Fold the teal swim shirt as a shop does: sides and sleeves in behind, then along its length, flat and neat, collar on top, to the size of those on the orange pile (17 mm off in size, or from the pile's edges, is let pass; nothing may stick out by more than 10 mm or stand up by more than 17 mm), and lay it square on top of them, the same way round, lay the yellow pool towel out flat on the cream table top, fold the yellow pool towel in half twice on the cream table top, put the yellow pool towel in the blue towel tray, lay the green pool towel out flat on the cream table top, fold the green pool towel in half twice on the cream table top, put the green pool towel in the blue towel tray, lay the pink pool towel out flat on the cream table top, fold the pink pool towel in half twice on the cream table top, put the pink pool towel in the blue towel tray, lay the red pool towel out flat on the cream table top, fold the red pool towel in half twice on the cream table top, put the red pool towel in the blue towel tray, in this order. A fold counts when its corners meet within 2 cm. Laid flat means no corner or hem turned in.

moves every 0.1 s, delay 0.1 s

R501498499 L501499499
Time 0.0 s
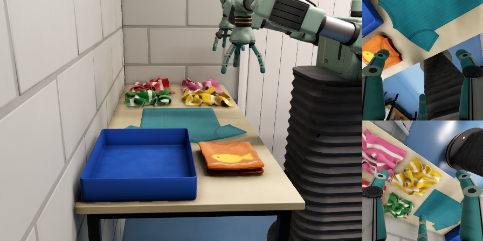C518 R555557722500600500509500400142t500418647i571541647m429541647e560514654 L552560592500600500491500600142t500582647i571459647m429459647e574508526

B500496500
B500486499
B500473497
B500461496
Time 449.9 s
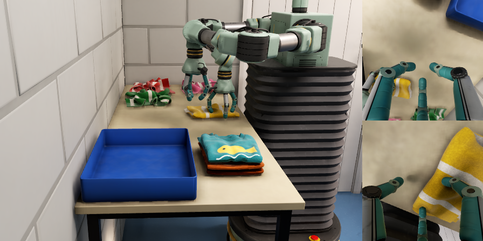C518 R543617643500600500491500600090t500447647i546526647m454526646e523534705 L509588598500600501436500423035t500525647i522487647m478487647e552533542

R499498519
R500499519
R499499519
R500499520i501500500
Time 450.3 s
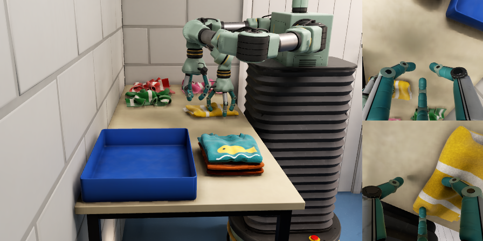C518 R543617648500600500491500600090t500447647i546526647m454526646e523533711 L509588598500600501436500423035t500525647i522487647m478487647e552533542

R500498520
R500497520
R500493520
R500489520
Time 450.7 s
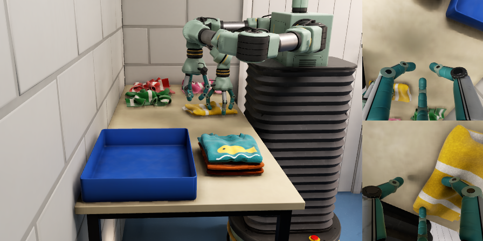C518 R542617654500600500491500600090t500447647i546526647m454526646e523533717 L509588598500600501436500423035t500525647i522487647m478487647e552533542

R501486518
R502484515i500501500
R503484511500499500500
R503484508
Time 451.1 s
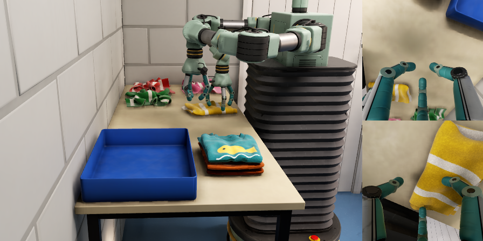C518 R542613660500600500491500600090t500447647i546526647m454527646e523530722 L509588598500600501436500423035t500525647i522487647m478487647e552533542

R504485506500498500500
R504485505500497500500
R505486505500496500500
R505486505500495500500
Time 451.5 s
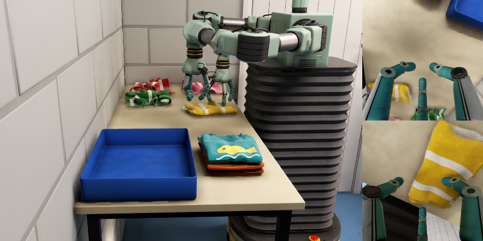C518 R543609662500600500489500599090t500447647i546527647m454527646e524526725 L509588598500600501436500423035t500525647i522487647m478487647e552533542

R505487504500494500500
R505487504500493500500
R505487504500493500500
R505487503500492500500
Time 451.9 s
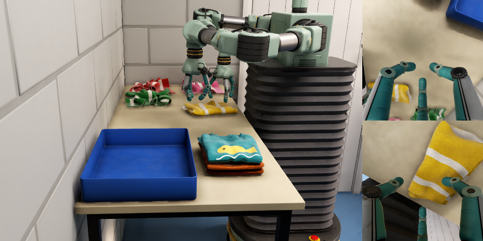C518 R545605663500600500483500599090t500447647i546527647m454527646e524522726 L509588598500600501436500423035t500525647i522487647m478487647e552533542

R505488503500492500500
R506488503500491500500
R506489502500491500500
R505489502500491500500
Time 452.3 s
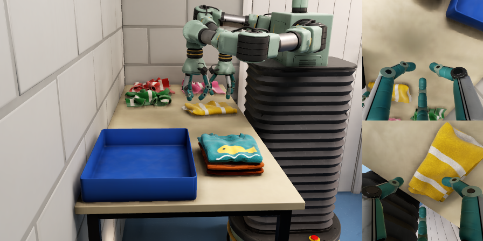C518 R546601664500600500475500597090t500447647i546527647m454527646e525519726 L509588598500600501436500423035t500525647i522487647m478487647e552533542

R505490502500492500500
R505491502500492500500
R505492502500493500500
R505493501500493500500
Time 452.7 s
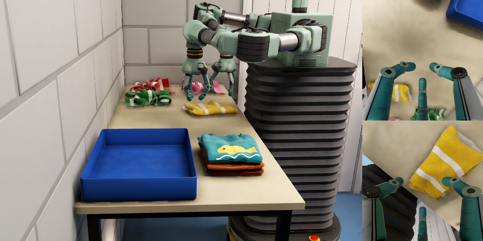C518 R547598664500600500466500594090t500447647i546527647m454527646e525516726 L509588598500600501436500423035t500525647i522487647m478487647e552533542

R504493501500494500500
R504494501500495500500
hold
R502497501500498500500
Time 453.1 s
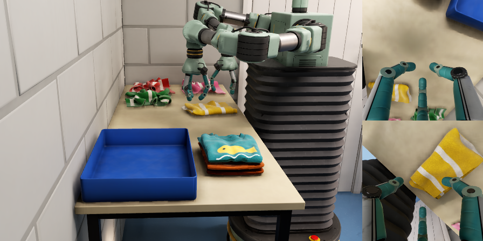C518 R548596664500600500459500591090t500447647i546527647m454527646e526514726 L509588598500600501436500423035t500525647i522487647m478487647e552533542

hold
hold
hold
R501500505500503500500
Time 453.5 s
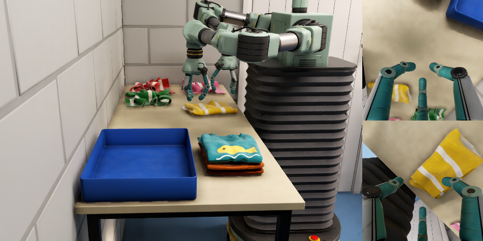C518 R548596664500600500458500591090t500447647i546527647m454527646e526514726 L509588598500600501436500423035t500525647i522487647m478487647e552533542

R502501511500507500500
R502502517500512500500
R502503522500515500500
R502504526500518500500
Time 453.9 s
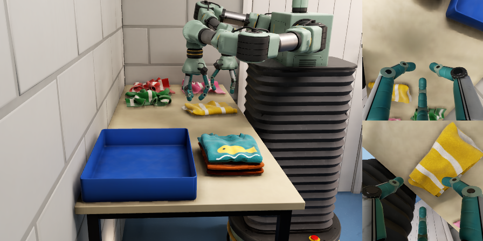C518 R549596667500600500465500594090t500447647i546527647m454527646e526514729 L509588598500600501436501423035t500525647i522487647m478487647e552533542

R503504529500520500500
R503505532500522500500
R503505533500523500500
R502505533500523501500
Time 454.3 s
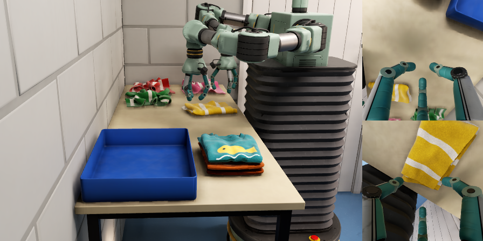C518 R549598676500600500486500599090t500447647i546527647m454527646e528517738 L509588598500600501436500423035t500525647i522487647m478487647e552533542

R503504532500523501500
R502504530500521500500
R503504527500520500500
R502503523500517500500
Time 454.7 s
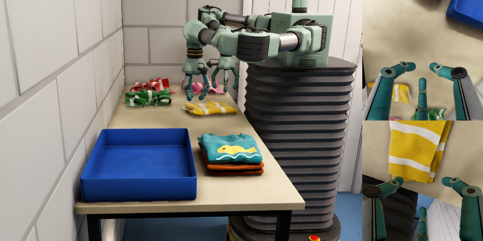C518 R549600686500600500511500599090t500447647i546527647m454527646e532520749 L509588598500600501436500423035t500525647i522487647m478487647e552533542

R502502519500513500500
R501501512500508500500
hold
R502500502501502500500
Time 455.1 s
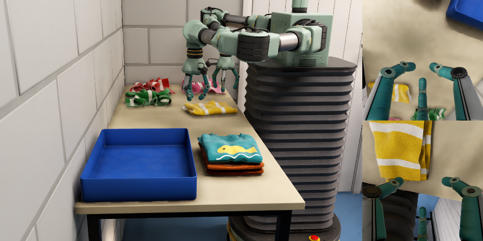C518 R550601692500600500525500597090t500447647i546527647m454527646e535522757 L509588598500600501436500423035t500525647i522487647m478487647e552533542

hold
hold
hold
Rt500511500i492495500m508495500
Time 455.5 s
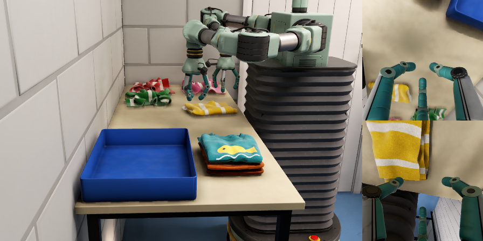C518 R550601692500600501526499597090t500447647i546527647m454527646e535522757 L509588598500600501436500423035t500525647i522487647m478487647e552533542

Rt500517500i486492502m514492502
Ri486492502
Ri486492501m513492501
Ri485491499m514492499
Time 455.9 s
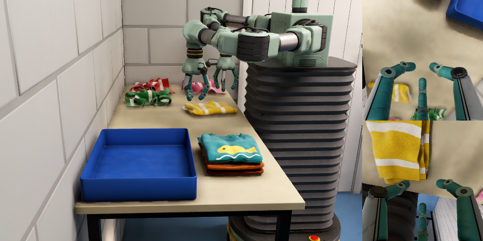C518 R550601692500600501526499597061t500463647i534520648m466520648e535522757 L509588598500600501436500423035t500525647i522487647m478487647e552533542

Ri486492498m514492498
hold
hold
hold
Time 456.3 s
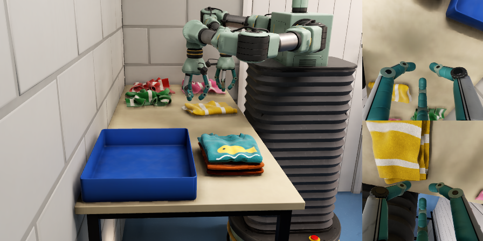C518 R550601692500600501526499597039t500464647i520511647m480512647e535522757 L509588598500600501436500423035t500525647i522487647m478487647e552533542

hold
R500499502499498500500
R499499503497495500500
R497499504496492500500
R497500504495490501500
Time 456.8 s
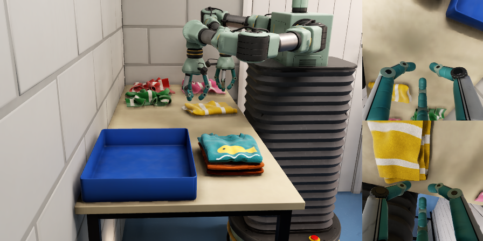C518 R550601692500600499523501597037t500464647i519511647m481511646e536522758 L509588598500600501436500423035t500525647i522487647m478487647e552533542

R496501504495489501500
R496501504494488501500
R496502504494488500500
R496504504494487500500
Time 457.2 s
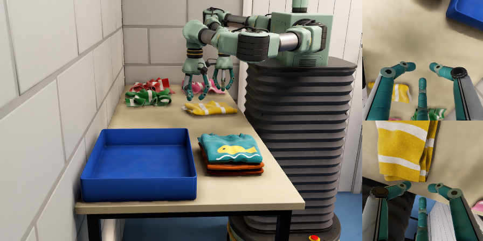C518 R548601693500600493511507599037t500464647i519511647m481511646e539523763 L509588598500600501436500423035t500525647i522487647m478487647e552533542

R496506504494487500500
R495507503494487500500
R495508503494488500500
R496509502494489501500
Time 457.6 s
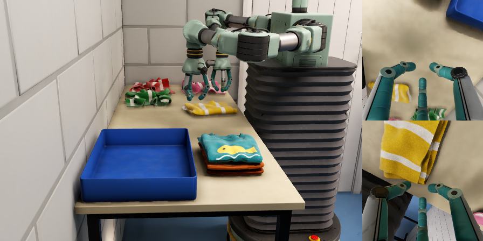C518 R546603694502599487497513599037t500464647i519511647m481511646e543525769 L509588598500600501436500423035t500525647i522487647m478487647e552533542

R497510502495490501500
R498511501495492500500
R498512501496493500500
R499513501497494500500
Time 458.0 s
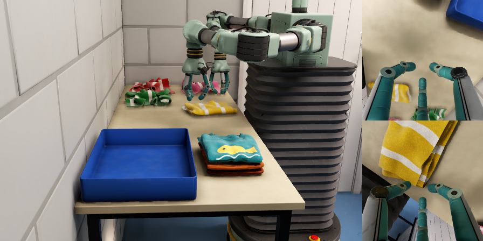C518 R545607695503598482486519597037t500464647i519511647m481511646e545527772 L509588598500600501436500423035t500525647i522487647m478487647e552533542

R499513501
R500513500499497500500
R500513500
R501514499
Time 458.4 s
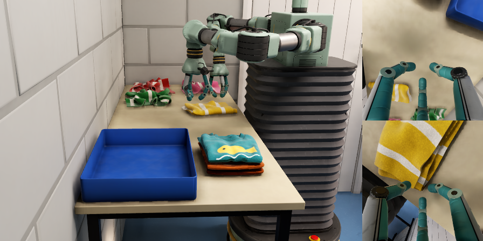C518 R545611695504598480482521596037t500464647i519511647m481511646e546531773 L509588598500600501436500423035t500525647i522487647m478487647e552533542

R501516499
R501517498e496511495
R501517498e496509495 Le498503501
R502514498
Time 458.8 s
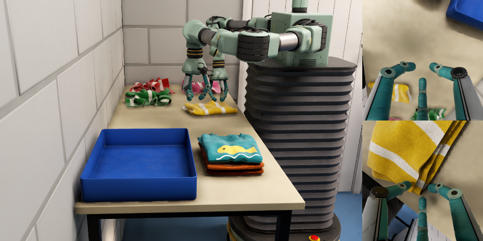C518 R545617695504598479481521596037t500464647i518511647m481511646e545534772 L509588598500600501436500423035t500525647i522487647m478487647e552533542

R501510499
hold
R501501500
hold
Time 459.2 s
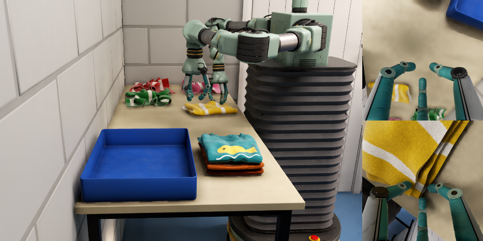C518 R545620694504598479481521596036t500465646i518511646m481511646e544536771 L509588598500600501436500423035t500525647i522487647m478487647e552534542

hold
Rt500517501
hold
Rt500518499
Rt500511498
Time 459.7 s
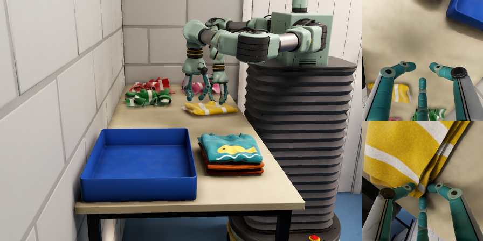C518 R545620694504598479481521596029t500476648i518511646m481511646e544536771 L509588598500600501436500423035t500525647i522487647m478487647e552534542

hold
Rt500505499
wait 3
R501493501t500491498i506502500m494503500
R501485501t500483498i513506500m488506500
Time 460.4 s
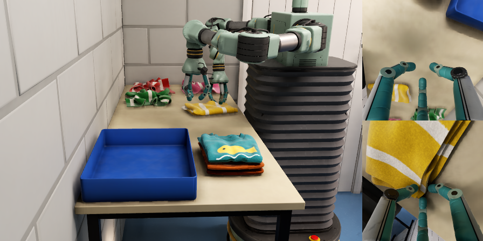C518 R545620694504598479481521596026t500481648i518512647m481511646e545536771 L509588598500600501436500423035t500525647i522487647m478487647e552534542

R501477501501501501500t500482497i514507499m488506500
R501473500502502501500t500488499i507504500m493503500
R503471500503504501500t500499500m498501500
R504472499505506500500t500503501i499499500m501500500
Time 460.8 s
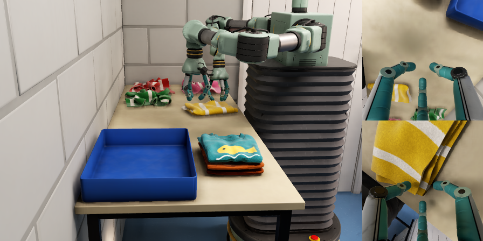C518 R545614694503598480482520596054t500463645i530517646m471517646e545532772 L509588598500600501436500423035t500525647i522487647m478487647e552534542

R506473498507510500500t500504501
R507476497509513500500
R508480496510515500500i499500500
R509485495511516500500
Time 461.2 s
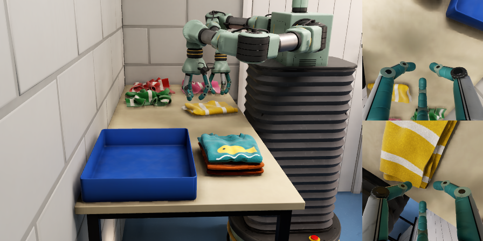C518 R546606694502599486491514599051t500467646i529517646m471517646e543527769 L509588598500600501436500423035t500525647i522487647m478487647e552534542

R508490496510516501500
R508494496509514501500
R506496497506510501500
R504498499504505500500
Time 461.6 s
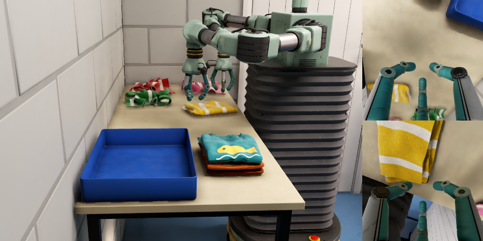C518 R548602693500600497508503600051t500467646i529517646m471517646e537523761 L509588598500600501436500423035t500525647i522487647m478487647e552534542

R502499500
hold
hold
hold
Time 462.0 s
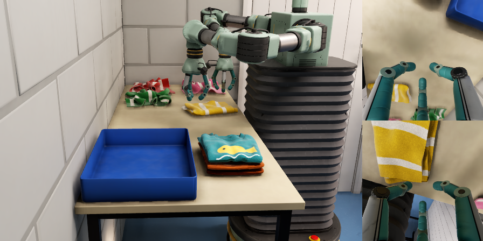C518 R549602693500600500512500599050t500467646i529517646m471517646e536523758 L509588598500600501436500423035t500525647i522487647m478487647e552534542

hold
hold
R501499499
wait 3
Rt500490500i491495500m509495500
Ri489494500m511494500
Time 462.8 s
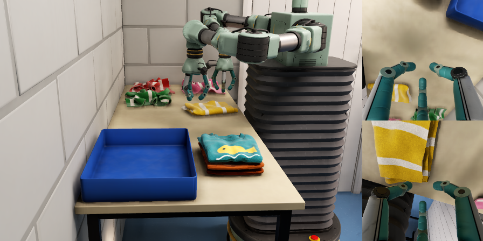C518 R549602692500600500512500599050t500467646i529517646m471517646e535523758 L509588598500600501436500423035t500525647i522487647m478487647e552534542

hold
Ri495497500m505497500
hold
hold
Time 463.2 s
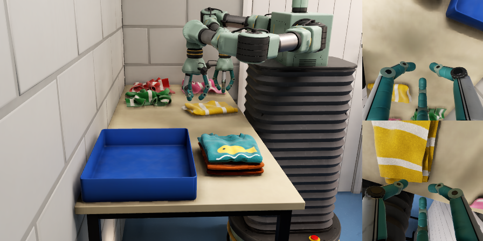C518 R549602692500600500512500599041t500457646i518511646m482511647e535523758 L509588598500600501436500423035t500525647i522487647m478487647e552534542

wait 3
R500499502498498500500
R499499503496496500500
R498500505494494500500
R498500505493493500500
R497501506492491499500
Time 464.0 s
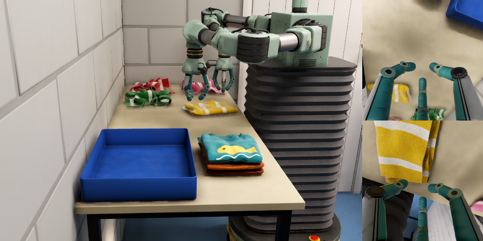C518 R548602693500600497509503600041t500457646i518511646m482511647e537523761 L509588598500600501436500423035t500525647i522487647m478487647e552534542

R497501506492490499500
R496502506491490499500
R496503506491489499500e518504524
R496504506490489499500e519505523
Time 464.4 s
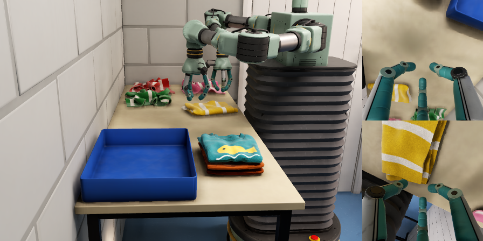C518 R547603694502599489499511599041t500457646i518511646m482511647e542525768 L509588598500600501436500423035t500525647i522487647m478487647e552534542

R496505506491489500500
R496506505491490500500
R497507504491490499500
R497508504492491499500
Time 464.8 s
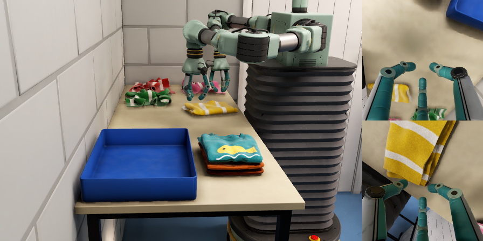C518 R545605696504598479487522597041t500457646i518511646m482511647e548527775 L509588598500600501436500423035t500525647i522487647m478487647e552534542

R497509504493492500500
R498510503494493500500
R498511502494494500500
R499512502495495499500
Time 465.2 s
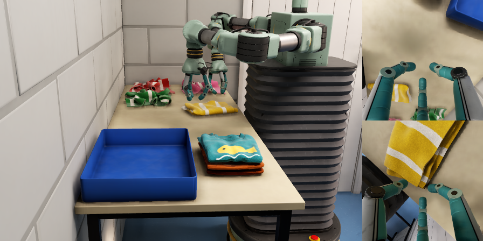C518 R544608697507596471478529593041t500457646i518511646m482511647e552530779 L509588598500600501436500423035t500525647i522487647m478487647e552534542

R499512502
R500512501498497500500
R501512500
R501514500
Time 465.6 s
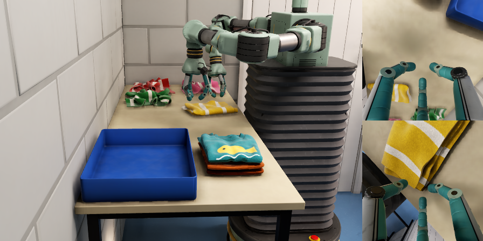C518 R544612697510594468474534591041t500457646i518511646m482511647e554533781 L509588598500600501436500423035t500525647i522487647m478487647e552534542

R501517499
R501518499
R501518498
R501515497
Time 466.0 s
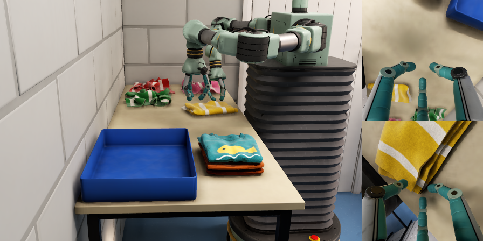C518 R544617697510594467473534590041t500457646i518511646m482511647e553536780 L509588598500600501436500423035t500525647i522487647m478487647e552534542

R501511495
hold
hold
R502501498499500500500i501500501
